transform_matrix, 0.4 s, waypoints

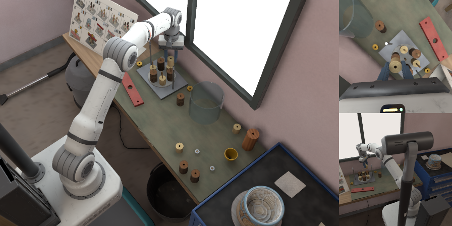R 689 209 176, -10 -10 -99, -73 68 0, 32. Base. Camera 8 -555 1285, 36 41 -84, 75 -66 0
matrix: -0.677 -0.729 -0.102 0.689 -0.722 0.685 -0.101 0.209 0.143 0.005 -0.990 0.176; gripper: 0.032
base: 0.000 0.000 0.000

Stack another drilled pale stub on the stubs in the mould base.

matrix: -0.676 -0.730 -0.099 0.688 -0.723 0.683 -0.101 0.209 0.141 0.004 -0.990 0.164; gripper: 0.026
